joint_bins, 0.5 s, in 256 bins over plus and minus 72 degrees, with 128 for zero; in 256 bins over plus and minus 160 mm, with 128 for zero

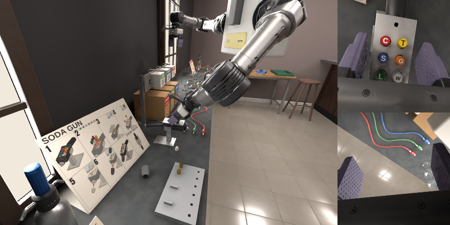R joints 25 93 -17 134 -83 91 16, 326 -402 510, 4 3 -100, 47 -88 -1, 94. L joints 55 32 -114 112 -4 -63 -85, 402 74 158, 62 -25 -74, -37 -93 0, 66. Torso joints 636. Base. Camera 517 824 549, -11 -90 -42, -99 11 1

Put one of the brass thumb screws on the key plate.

128 128 128 128 128 128 128 255 132 130 129 135 135 121 130 76 127 128 128 128
